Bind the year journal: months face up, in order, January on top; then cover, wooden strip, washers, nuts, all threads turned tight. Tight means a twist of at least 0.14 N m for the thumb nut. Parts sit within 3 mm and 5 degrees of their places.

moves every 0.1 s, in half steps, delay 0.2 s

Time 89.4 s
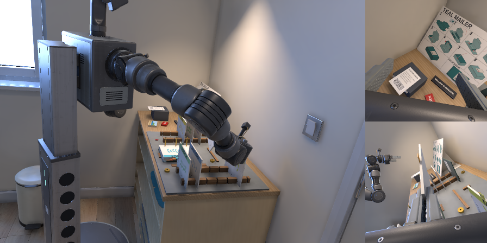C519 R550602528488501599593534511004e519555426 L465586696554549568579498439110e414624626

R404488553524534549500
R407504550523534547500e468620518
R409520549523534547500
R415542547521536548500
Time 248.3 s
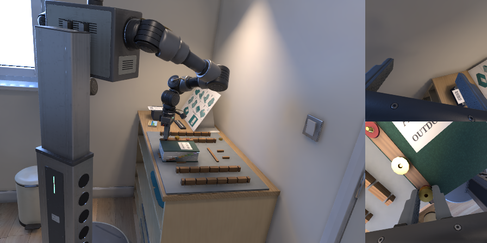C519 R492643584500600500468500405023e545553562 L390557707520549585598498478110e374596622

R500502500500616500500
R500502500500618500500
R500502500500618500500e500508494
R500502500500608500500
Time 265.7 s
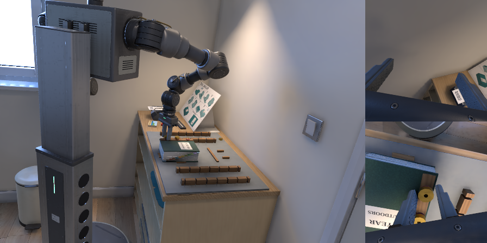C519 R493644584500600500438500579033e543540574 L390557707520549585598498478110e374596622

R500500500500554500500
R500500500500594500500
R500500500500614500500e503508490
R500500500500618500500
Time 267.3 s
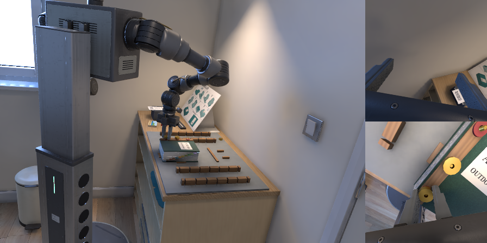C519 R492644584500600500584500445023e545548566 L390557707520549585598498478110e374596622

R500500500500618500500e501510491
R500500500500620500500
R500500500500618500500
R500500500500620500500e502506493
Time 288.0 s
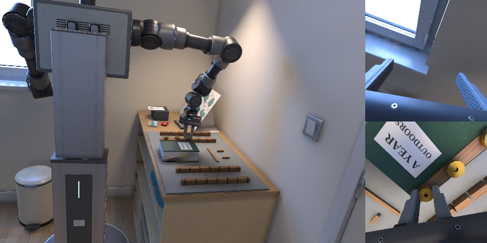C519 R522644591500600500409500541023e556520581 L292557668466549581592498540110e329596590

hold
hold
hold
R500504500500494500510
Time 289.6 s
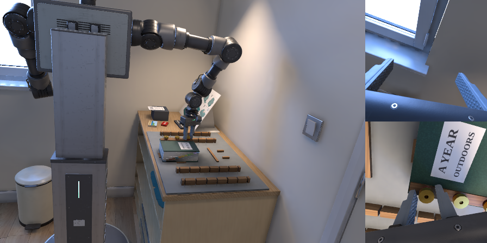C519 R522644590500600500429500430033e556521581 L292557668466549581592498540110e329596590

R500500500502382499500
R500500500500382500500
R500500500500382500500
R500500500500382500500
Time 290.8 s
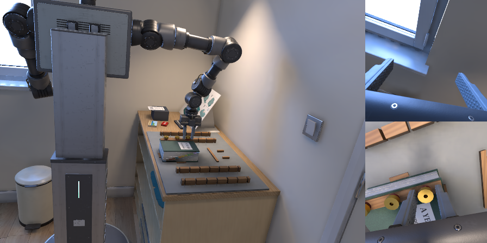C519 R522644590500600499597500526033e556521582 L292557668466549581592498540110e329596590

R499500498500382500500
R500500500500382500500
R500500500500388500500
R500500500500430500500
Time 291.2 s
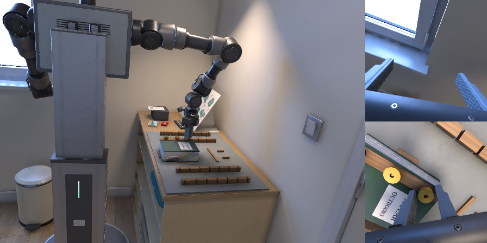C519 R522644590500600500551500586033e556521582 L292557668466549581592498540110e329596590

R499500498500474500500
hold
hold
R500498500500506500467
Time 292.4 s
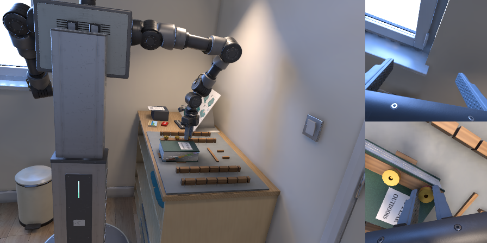C519 R522644590500600500567500574024e556521582 L292557668466549581592498540110e329596590

R500500500500620500500
R500500500500620500500
R500500500500620500500
R500500500500622500500
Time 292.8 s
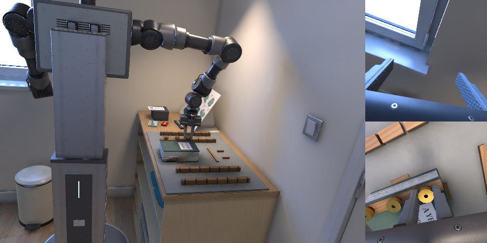C519 R522644590500600500600500495024e556521582 L292557668466549581592498540110e329596590

R500500500500622500500
R500500500500618500500
R500500500500620500500
R500500500500618500500
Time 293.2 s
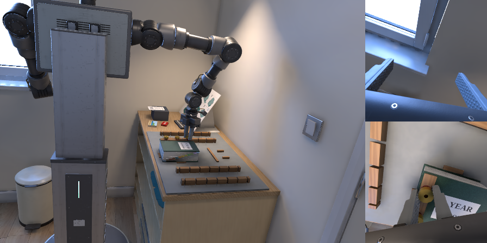C519 R522644590500600500559500419024e556521582 L292557668466549581592498540110e329596590

R500500500500618500500
R500500500500620500500
R500500500500620500500
R500500500500620500500
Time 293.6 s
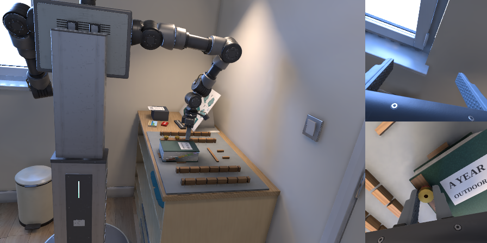C519 R522644590500600500475500403024e556521582 L292557668466549581592498540110e329596590

R500500500500622500500
R500500500500620500500
R499500498500620500500
R499500498501620502500
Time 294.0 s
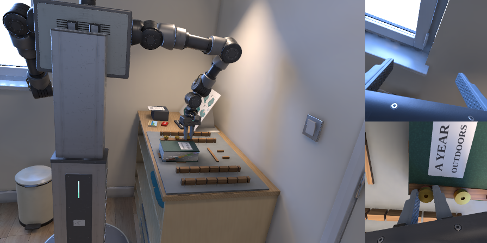C519 R522644590500600500409500459024e556521582 L292557668466549581592498540110e329596590

R499500498501620502500
R499500498500620500500
R499500498500610500500
R500500500500570500500
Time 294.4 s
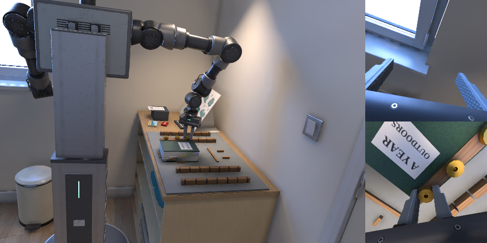C519 R522644590500600500411500546024e556521582 L292557668466549581592498540110e329596590

hold
R500500500500504500500
hold
R499500498500498500510
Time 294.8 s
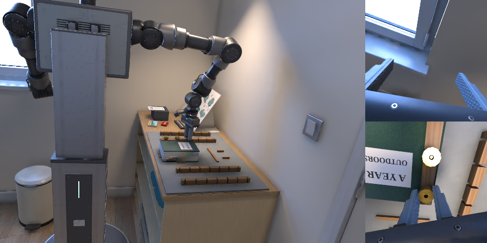C519 R522644590500600500447500585024e556521582 L292557668466549581592498540110e329596590

R499500498500492500509
R500500500500478500500
R500500500500440500500
R500500500500404500500
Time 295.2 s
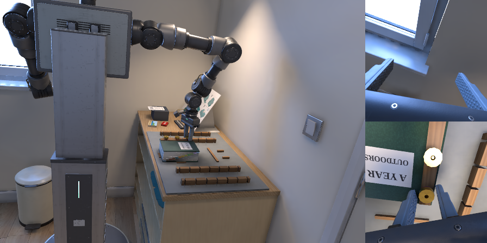C519 R522644590500600500443500582033e556521582 L292557668466549581592498540110e329596590

R500500500500386500500
R500500500500382500500
R500500500500382500500
R500500500500382500500
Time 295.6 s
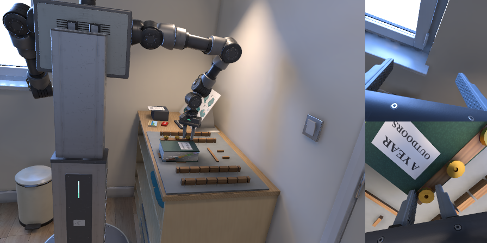C519 R522645590500600500403500525033e556521582 L292557668466549581592498540110e329596590

R500500500500382500500
R500498500500382500500
R500498500500380500500
R500500500500380500500
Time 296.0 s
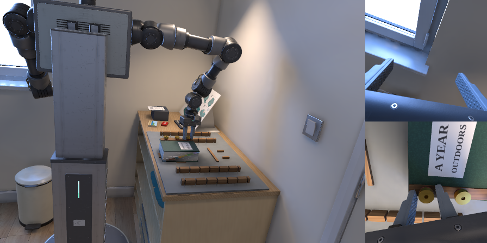C519 R522645590500600500419500441033e556521582 L292557668466549581592498540110e329596590

R500500500500380500500
R500500500500382500500
R500500500502382499500
R499500498502380499500
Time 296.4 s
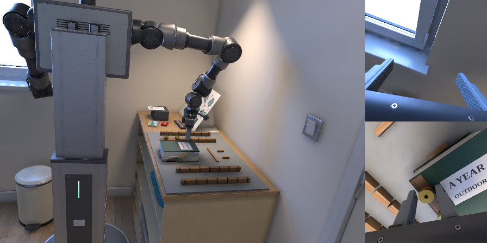C519 R522644590500600500495500400033e556521582 L292557668466549581592498540110e329596590

R497500499500380500500
R498500501500380500500
R500500500500382500500
R500498500500380500500
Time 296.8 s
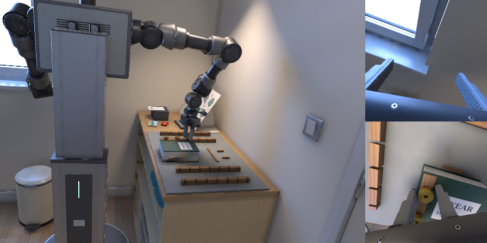C519 R522645590500600500574500433033e556521582 L292557668466549581592498540110e329596590

R500498500500380500500
R500500500500380500500
R500500500500382500500
R500500500500382500500
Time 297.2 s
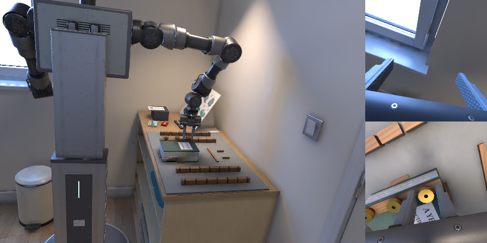C519 R522644590500600500599500515033e556521582 L292557668466549581592498540110e329596590

R500500500500382500500
R500500500501382502500
R500500500501380502500
R500500500500390500500
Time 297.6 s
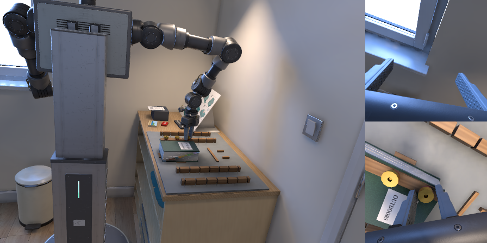C519 R522645590500600500551500586033e556521582 L292557668466549581592498540110e329596590

R500500500500430500500
hold
hold
hold
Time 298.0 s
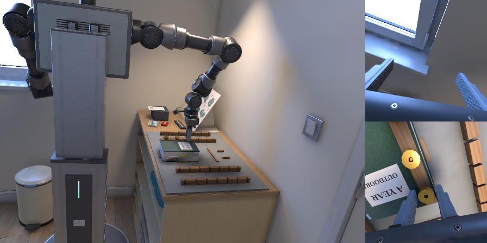C519 R522645590500600500489500599033e556521582 L292557668466549581592498540110e329596590

R499498498500504500467
R499498498500514500500
R500500500500554500500
R500500500500596500500
R500500500499618498500
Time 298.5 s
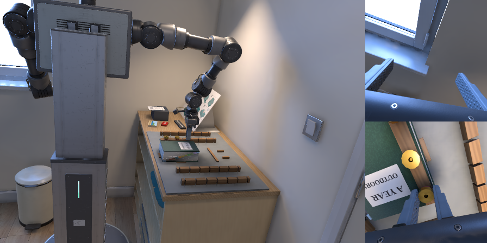C519 R522644590499600500493500600025e556521582 L292557668466549581592498540110e329596590

R500500500499620498500
R500500500500620500500
R500500500500620500500
R500500500500620500500
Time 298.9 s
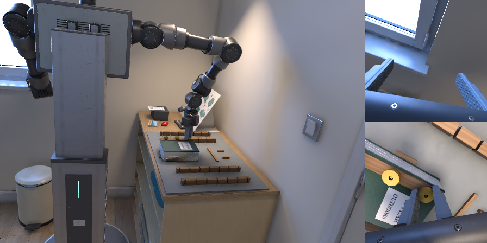C519 R522644590500600500557500582024e556521582 L292557668466549581592498540110e329596590

R500500500500620500500
R500500500500620500500
R500500500500620500500
R500500500500622500500
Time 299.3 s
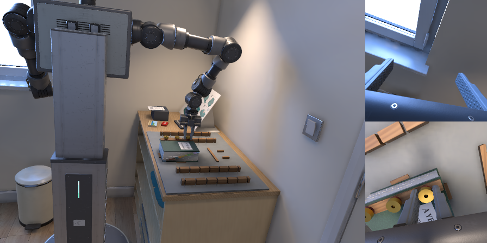C519 R522644590500600500600500496024e556521582 L292557668466549581592498540110e329596590

R500500500500620500500
R500500500500620500500
R500500500500620500500
R500500500500620500500
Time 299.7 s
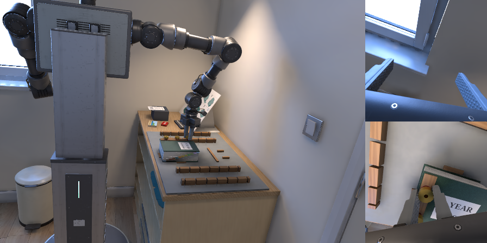C519 R522645590500600500568500427024e556521582 L292557668466549581592498540110e329596590

R500500500500620500500
R500500500500620500500
R500500500500620500500
R500500500500620500500
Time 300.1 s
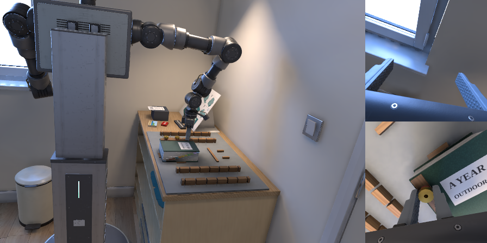C519 R522645590500600500475500403024e556521582 L292557668466549581592498540110e329596590

R500500500500622500500
R499500498500620500500
R499500498500618500500
R499500498500620500500
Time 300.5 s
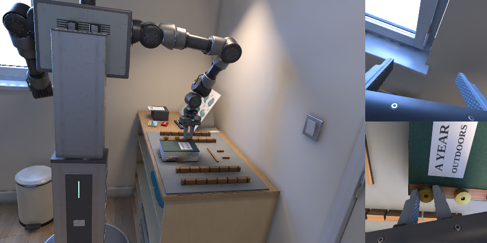C519 R522645590500600500409500459024e556521582 L292557668466549581592498540110e329596590

R499500498500622500500
R499500498500620500500
R499500498500610500500
R499500498500570500500
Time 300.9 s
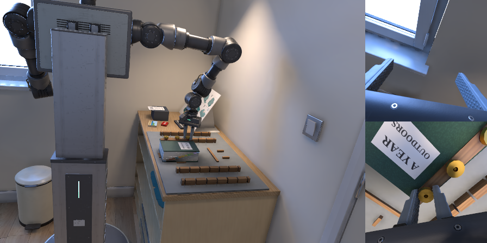C519 R522645590500600500411500546024e556521582 L292557668466549581592498540110e329596590

R499500498500526500500
hold
hold
R499500498500492500510
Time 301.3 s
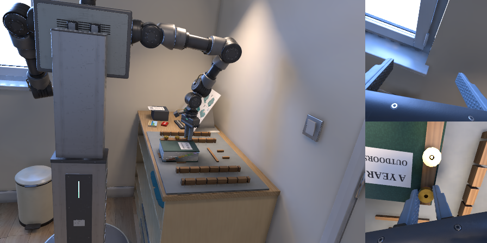C519 R522645590500600500446500584024e556521582 L292557668466549581592498540110e329596590

R499500498500478500509
R499500498500440500500
R500500500500402500500
R501500502500386500500
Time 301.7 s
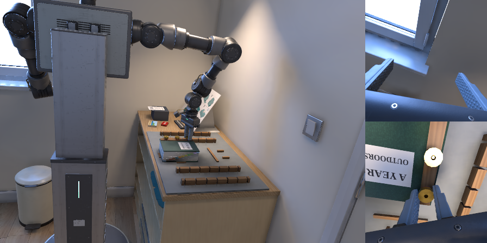C519 R522645590500600500441500580031e556521582 L292557668466549581592498540110e329596590

R501500502500382500500
R500500500500380500500
R500500500500382500500
R500500500500382500500
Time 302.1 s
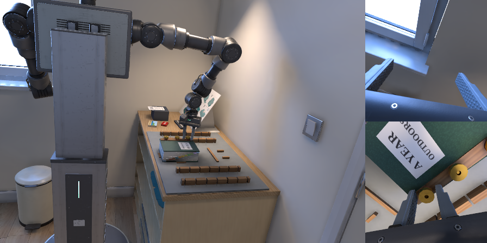C519 R522645590500600500401500514033e556521582 L292557668466549581592498540110e329596590

R500500500500382500500
R498500501500380500500
R498500501500380500500
R500498500500380500500
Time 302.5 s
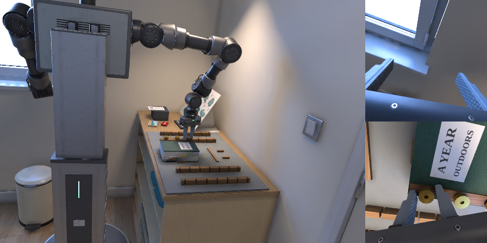C519 R522645590500600500426500432033e556521582 L292557668466549581592498540110e329596590

R500498500500380500500
R500500500500382500500
R499500498500380500500
R500500500500382500500
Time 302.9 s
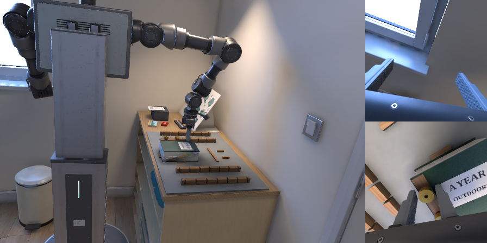C519 R522645590500600500506500400033e556521582 L292557668466549581592498540110e329596590

R500500500500380500500
R500500500500380500500
R500500500501380502500
R500500500501382502500
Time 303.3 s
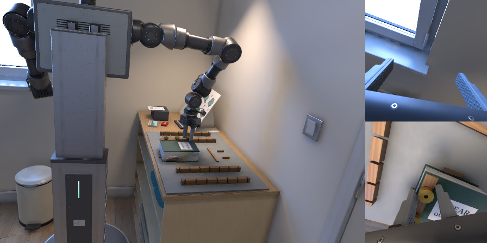C519 R522645590500600499581500441033e556521582 L292557668466549581592498540110e329596590

R500500500500382500500
R500498500502382499500
R500498500500380500500
R499500498500382500500
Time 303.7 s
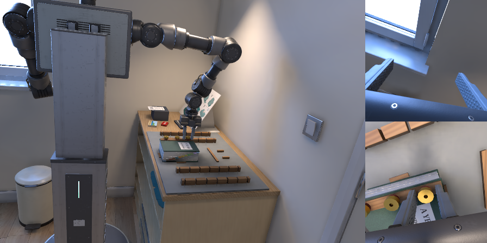C519 R522645590500600500597500526033e556521582 L292557668466549581592498540110e329596590

R498500501500382500500
R500500500500382500500
R500500500500388500500
R500500500500428500500
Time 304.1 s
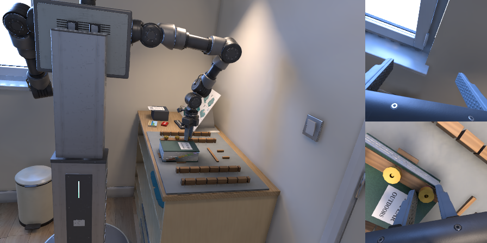C519 R522645590500600500541500591033e556521582 L292557668466549581592498540110e329596590

hold
hold
hold
R499500498500504500467
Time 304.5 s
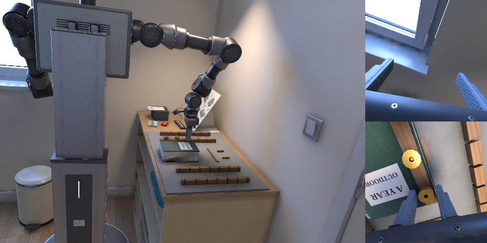C519 R522645590500600500489500599033e556521582 L292557668466549581592498540110e329596590

R499500498500516500500
R500500500500556500500
R500500500500596500500
R499500498500614500500
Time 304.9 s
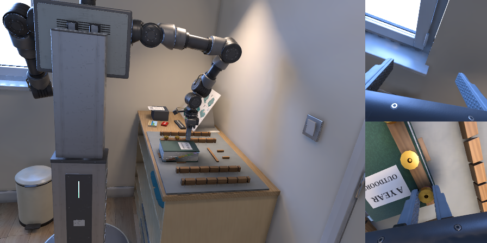C519 R522645590500600500499500600023e556521582 L292557668466549581592498540110e329596590

R499500498500618500500
R499500498500620500500
R500500500500620500500
R500500500500620500500
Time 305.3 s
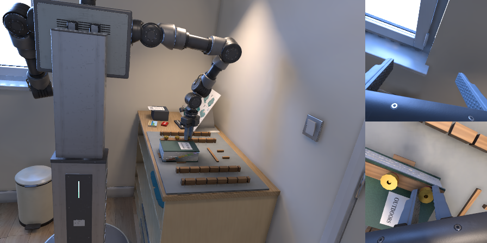C519 R522645590500600500566500575023e556521582 L292557668466549581592498540110e329596590

R500500500500620500500
R500500500500620500500
R500500500500620500500
R500500500500620500500
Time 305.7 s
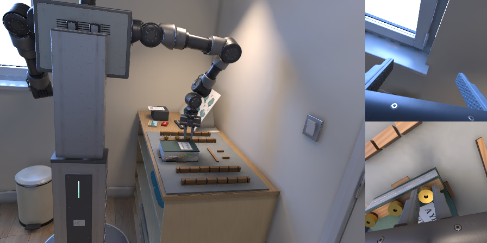C519 R522645590500600500599500485023e556521582 L292557668466549581592498540110e329596590

R500500500500618500500
R500500500500620500500
R499500498500620500500
R499500498500618500500
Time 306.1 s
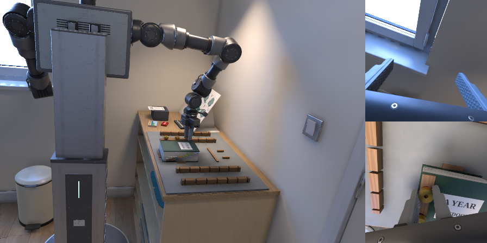C519 R522645590500600500550500413023e556521582 L292557668466549581592498540110e329596590

R499500498500620500500
R499500498500622500500
R499500498500620500500
R499500498500620500500
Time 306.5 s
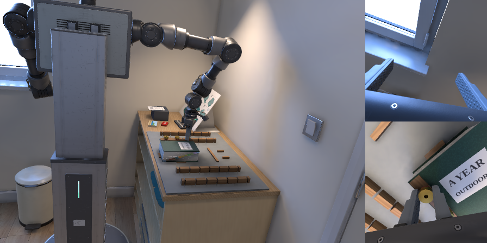C519 R522645590500600500464500407023e556521582 L292557668466549581592498540110e329596590

R499500498500620500500
R499500498500618500500
R499500498500620500500
R499500498500622500500
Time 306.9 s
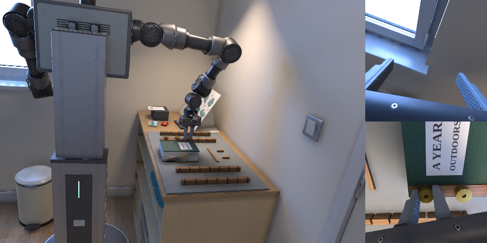C519 R522645590500600500405500469023e556521582 L292557668466549581592498540110e329596590

R499500498500620500500
R499500498500620500500
R499500498500612500500
R499500498500572500500
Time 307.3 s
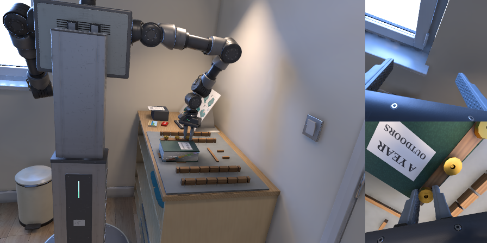C519 R522645590500600500411500545023e556521582 L292557668466549581592498540110e329596590

hold
hold
hold
R499500498500492500510
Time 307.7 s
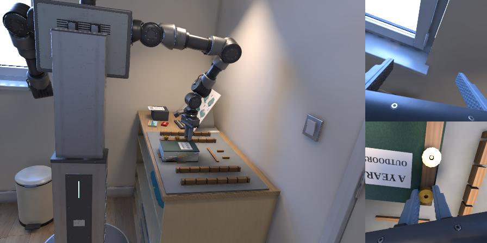C519 R522645590500600500447500585023e556521582 L292557668466549581592498540110e329596590

R499500498500478500500
R499500498500440500500
R501500502500404500500
R501498502500388500500
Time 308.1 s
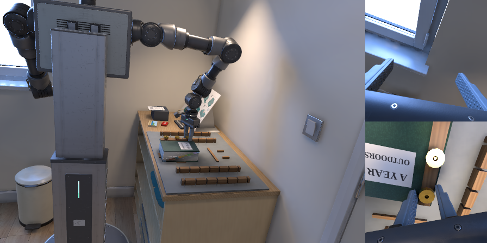C519 R522645590500600500437500577033e556521582 L292557668466549581592498540110e329596590

R500498500500384500500
R500500500500384500500
R500500500500386500500
R500500500500386500500
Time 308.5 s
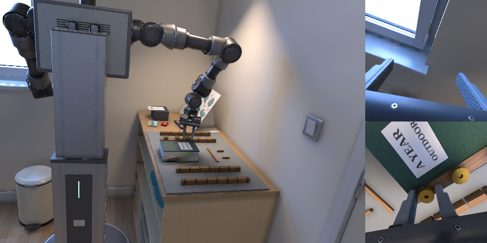C519 R522645590500600500400500505033e556521582 L292557668466549581592498540110e329596590

R500500500500386500500
R500500500500386500500
R500500500500384500500
R500500500500384500500
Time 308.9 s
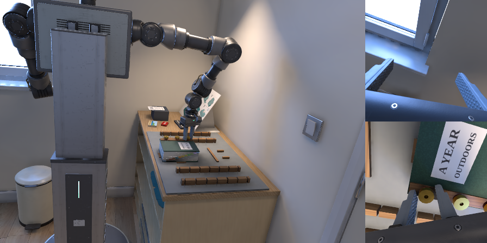C519 R522645590500600500430500429033e556521582 L292557668466549581592498540110e329596590

R498500501500386500500
R498500501502384499500
R500498500502384499500
R499498498500384500500
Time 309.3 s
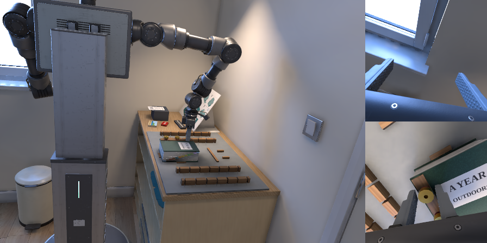C519 R522645590500600499497499400033e556521582 L292557668466549581592498540110e329596590

R500500500500386500500
R500500500500386500500
R500500500500384500500
R500500500500384500500
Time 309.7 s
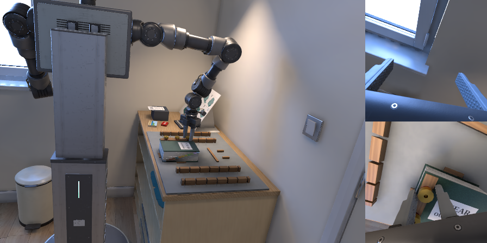C519 R522645590500600500580500441033e556521582 L292557668466549581592498540110e329596590

R500500500500386500500
R499500498500386500500
R499500498500394500500
R500500500500432500500
